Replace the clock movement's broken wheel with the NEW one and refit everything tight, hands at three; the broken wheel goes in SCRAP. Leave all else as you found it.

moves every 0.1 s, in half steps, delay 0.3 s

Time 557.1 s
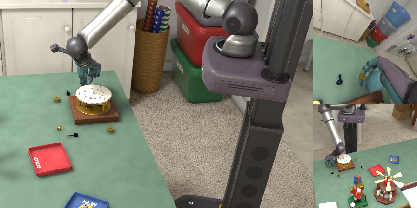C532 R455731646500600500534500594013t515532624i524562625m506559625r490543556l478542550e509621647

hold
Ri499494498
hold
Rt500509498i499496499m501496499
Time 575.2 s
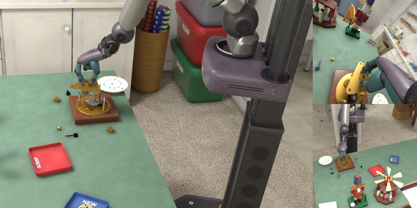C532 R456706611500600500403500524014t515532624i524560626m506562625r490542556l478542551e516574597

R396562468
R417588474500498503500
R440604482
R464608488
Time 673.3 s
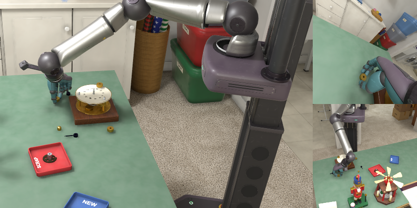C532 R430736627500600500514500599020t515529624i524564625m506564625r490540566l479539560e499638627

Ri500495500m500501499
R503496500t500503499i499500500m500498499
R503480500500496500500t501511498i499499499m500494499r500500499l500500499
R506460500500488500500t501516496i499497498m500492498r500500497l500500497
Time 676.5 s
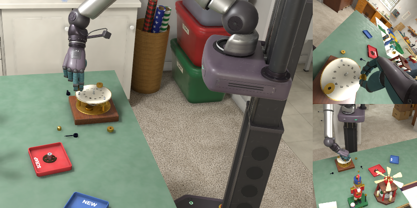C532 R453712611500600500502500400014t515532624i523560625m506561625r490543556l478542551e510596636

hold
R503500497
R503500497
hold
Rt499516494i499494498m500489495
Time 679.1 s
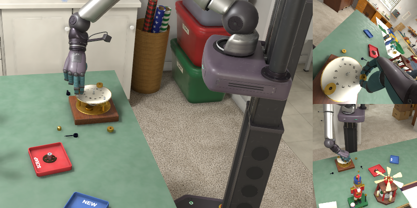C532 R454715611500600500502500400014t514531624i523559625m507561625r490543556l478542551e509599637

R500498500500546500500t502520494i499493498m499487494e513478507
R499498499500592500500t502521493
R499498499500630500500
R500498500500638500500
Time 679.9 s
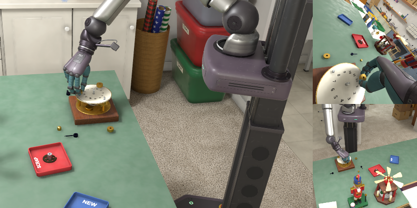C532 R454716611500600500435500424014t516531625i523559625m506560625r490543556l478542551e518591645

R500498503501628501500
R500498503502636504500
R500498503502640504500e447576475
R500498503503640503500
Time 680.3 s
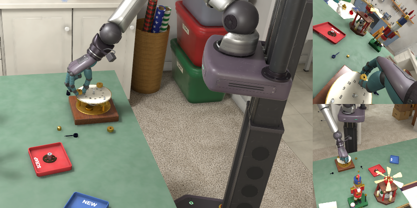C532 R454716611502600500402502482013t515532624i523559625m506561625r490543556l478542551e527605663

R500498503503642500500
R500498503503642500500e425556422
R502498504503642500500
R503498503501640499500e448570435
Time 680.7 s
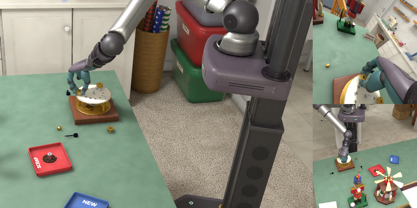C532 R453716611500600499414501551014t516531624i523559625m506561625r490543556l478542551e520614660

R503498503501640499500
R504498504501640499500
R506498503501640499500
R506498503500640500500
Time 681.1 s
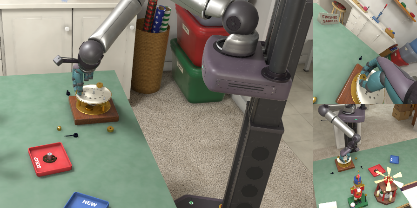C532 R453716611500600499491500600014t516531624i523559625m506561625r490543556l478542551e507627645

R504498501500640500500t499521493e476488450
R504498501500640500500
R503496500501640501500
R503498500499640501500
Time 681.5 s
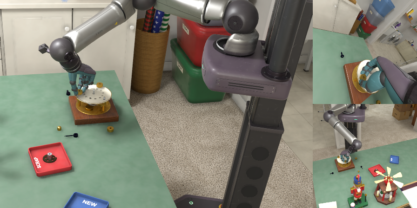C532 R453716611500600500568500573014t516531625i523559625m506560625r490543556l478542551e503634637

R503498500499640501500
R503498500500640500500
R503498500500642500500
R503498500499642499500e574522605
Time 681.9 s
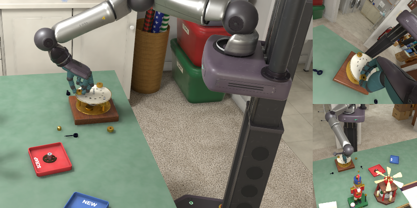C532 R454716611500600500600500499014t515531625i523559625m506561625r490543556l478542551e504635639

R503498500499642501500
R501498499499640501500
R501498499499640501500
R500498500499640501500
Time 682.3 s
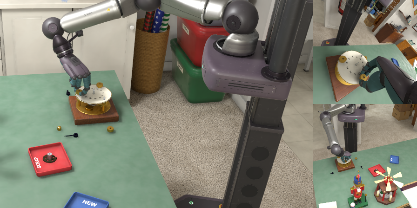C532 R454716611500600501566500425014t515531625i523559625m506561625r490543556l478542551e515638656

R500498500499638501500t500514496i500496499m499491497
R500498500499628501500t500503499i500499499m500498499e562420545
R500498500501618501500t500498500i500501500m500501500
R500498500500588503500t500496500i499503500m500503500
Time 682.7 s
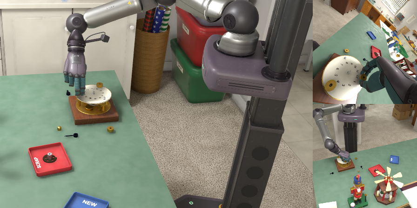C532 R454716611500600501499501400014t515531625i523559625m506561625r490543556l478542551e528636669

R503498500500552503500t500494500i500507500m500506500r500499501l500500501
R503498500t500494500i500509500m500507500r500498504l500499504
Rt500497500m500504500l501497504
Ri500503500r500499507l500499504
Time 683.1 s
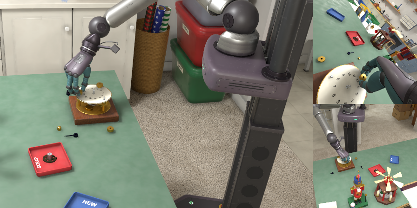C532 R454716611501600501435501424018t515529625i524561625m506563626r490543556l478542551e534619672

Rr500499505
Rr500500504l500500502
Rr500500502l501500502
Rr500500502
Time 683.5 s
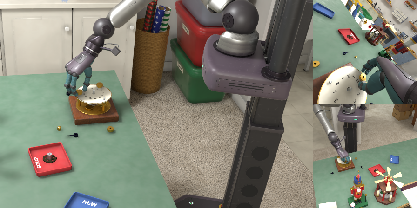C532 R454716611500600500428500431030t515524625i524569625m506569625r490541562l478540555e533614671

R503498497l500500502
hold
Rr500500501l500500501
Rl501500501
hold
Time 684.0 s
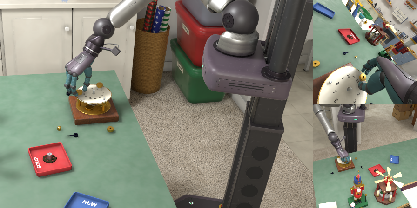C532 R454716611500600500428500431030t515524625i524569625m506569625r490540565l478540558e533614671

Rl501499501
R501498501
R503498503500492500500
R503500503500462500500
R501500501500428500500
R500500503499398499500
R499498501499378499500
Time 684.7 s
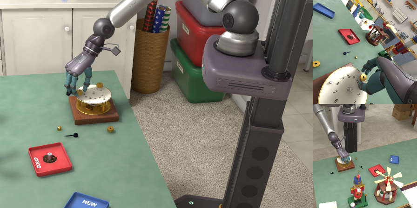C532 R454716611500600500430500429030t515524625i524569625m506569625r490540566l479539560e534617672

R500498500499366499500
R501498496500360500500
R503498497500358500500
R503498497500358500500
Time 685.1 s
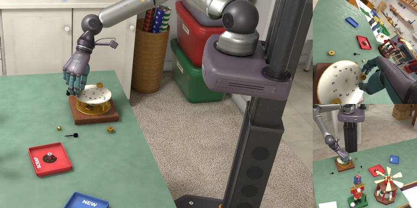C532 R454716612500600501472501404030t515524625i524569625m506569625r490540566l479539560e533634673

R500496497501358499500
R500496497501358499500
R500496497503358500500
R501496499503358500500
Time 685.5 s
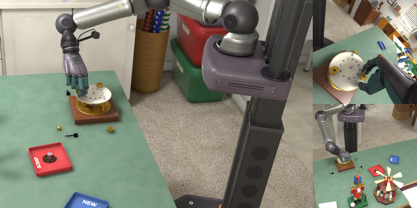C532 R454716612499600500552500415030t515524625i524569625m506569625r490540566l479539560e517639658

R500496497503358500500
R499496499503358500500e470448442
R499496499503358500500
R500496500503358500500
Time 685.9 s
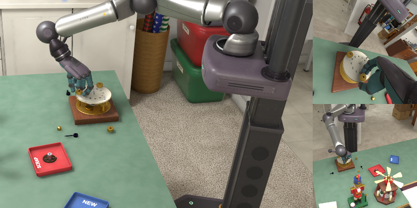C532 R454716611500600499600500491030t515524625i524569625m506569625r490540566l479539560e503636638

R503498500501358501500
R503498500501360501500
R504498501500360500500
R504498501500360500500
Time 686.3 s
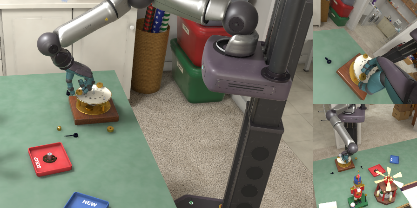C532 R453716611500600500580500561030t515524625i524569625m506569625r490540566l479539560e501628634

R504498501500360500500
R506498500500360500500e544440555
R506498500500360500500
R506498500500360500500
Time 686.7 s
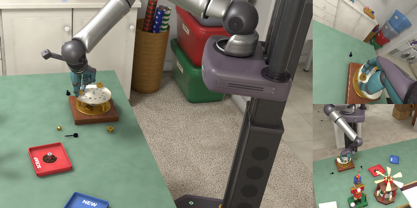C532 R453716611500600500498500600030t515524625i524569625m506569625r490540566l479539560e506613639

R504498501500360500500e566454570
R504498501499360501500
R503498503499360501500
R503498503499360501500
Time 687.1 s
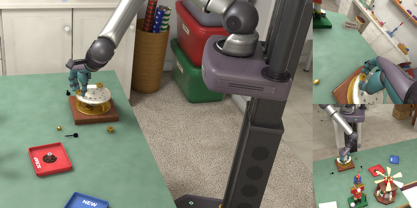C532 R454716611501600500431500573030t515524625i524569625m506569625r490540566l479539560e512606647

R500498503499360501500
R497498503499362501500
R497496503497362500500e475484460
R499496504497360500500
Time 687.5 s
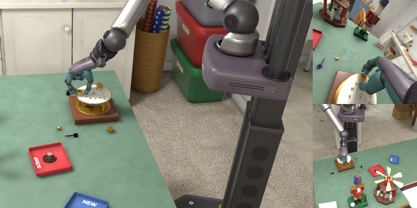C532 R454716611500600501401501487030t515524625i524569625m506569625r490540566l479539560e523596655

R499496504499360499500t500506500i500495500m500495500
R499498504500360500500
R499498504500386500500t500506500i500495500m500495500
R497498503499430499500t500505500i500495500m500495500
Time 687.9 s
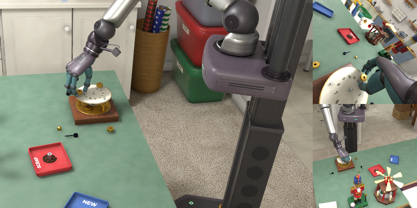C532 R454716611500600500434500425030t515524625i524569625m506569625r490540566l479539560e520594651

Rt500505500i500495500m500499500
Rt500500499i500495500
Rt500500499
Rt501510498i499497499m500493498r500500499l500500499
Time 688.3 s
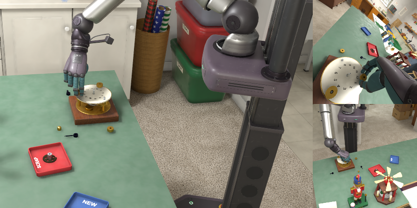C532 R454716611500600500498500400018t515530625i524563625m506564626r490540566l479539560e513602646

Rt501517496i499495498m500491497r500500497l500500497
Rt501518495i498494497m500491496l501500497
R499498501i499493497m499491496r500500497
Rr500500497l501501497
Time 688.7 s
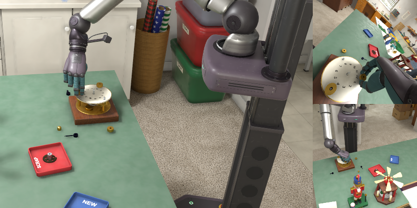C532 R454716611500600500501500400016t515531624i524560626m506564626r490540566l479539559e512603646

hold
Rt501517494i498491497m500490496r500500497
Rt501519493i497490497m500489496r500500497l500500498
Rt502521492i497489496m500488495l500500498
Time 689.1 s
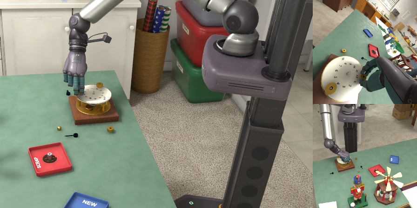C532 R454716612500600500501500400013t515533624i525561625m506563625r490540562l479540555e512603646

R500498500501508501500r500501497l500500498
R499498499501546501500l500501498
R499498499501592501500t501521492
R499498499499626501500e548446528
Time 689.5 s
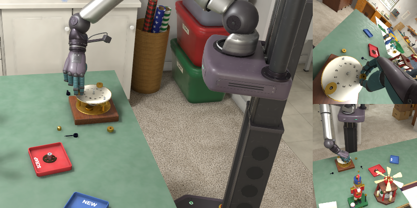C532 R454716612500600500501500400013t516534624i524561625m506562625r490540559l479540553e512603646

R500496500499640501500m500491496r500501499l500501499
R500496500500642500500
R500496500500642500500
R500498500500642500500t499523492i498490497r499501499
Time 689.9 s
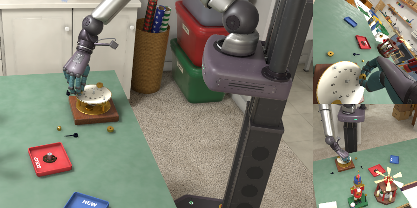C532 R454716611500600500452500412013t516533624i524560625m506561625r490541557l479541551e517597649

R500498500500642500500
R501496501501644501500e472554501
R500496500503644500500
R501498501503644500500e435548447
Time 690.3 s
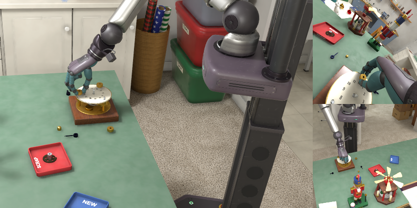C532 R454716611500600499403500477013t515532625i524559625m506561625r490542556l478542551e524596655

R500498503503642500500
R501498501501642501500t504524491i499492497r500501500e434556433
R501496501503642500500
R501496501503642500500
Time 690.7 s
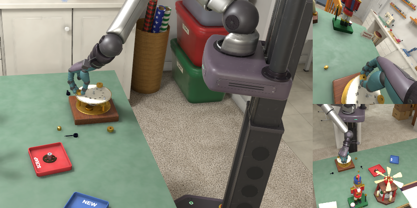C532 R453716611500600499424501565013t513532625i523559625m506561625r490542556l478542550e514606650

R501498501501642499500e456566442
R501498501501642499500
R501498501500644500500
R501496501500642500500t505522492m500489496
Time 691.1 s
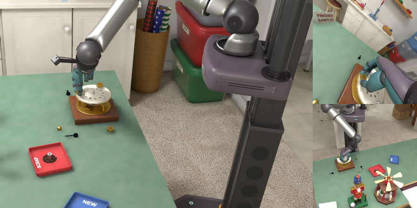C532 R453716611500600500497500600013t513533624i524559625m506562625r490543556l478542550e505616639

R503496503500642500500
R503496503500642500500e496566496
R503498503500642500500
R503498503500642500500t505521492i497490496
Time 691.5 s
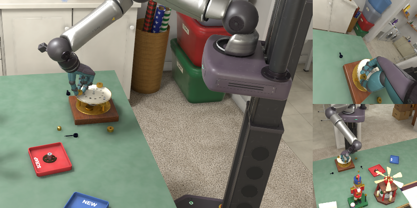C532 R453716611499600500565500576013t513533624i525559625m506563626r490543556l478542550e502624634

R503498503499640499500
R503498503497640500500
R503498503499640501500
R503498503500642500500
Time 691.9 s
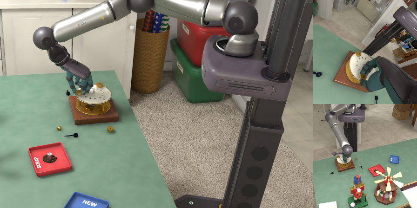C532 R453716611500600501600500502013t514534624i524560625m507563626r490543556l478542550e502634636

R503498500500642500500
R503496500499642501500
R503496500500640503500
R503496500500640503500
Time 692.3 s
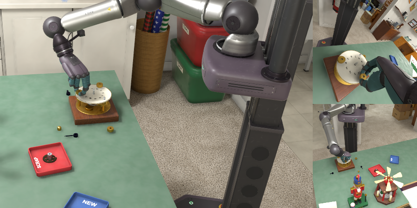C532 R453716612501600501560500420013t516534624i524561625m507563626r490543556l478542550e514638654

R503498500500640503500t501516495i498491497m499491496
R501496499500632503500t500505499i499497499m500497499
R501498499500624503500t499499500i500501500m500501500
R501496499500596503500t499497500i500503500m501504500
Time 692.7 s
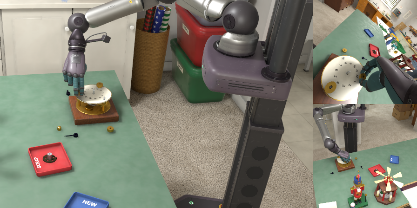C532 R453716612501600501492501400013t517534624i524561625m507562626r490543556l478542550e527635668

R503496500497558503500t499496499i500505500m500506500
Rt499493500i499507500m500507500r500498503l500499504
Rt499494500i499505500m500504500r500497504l500499503
Rt499497500r500498506l501498506
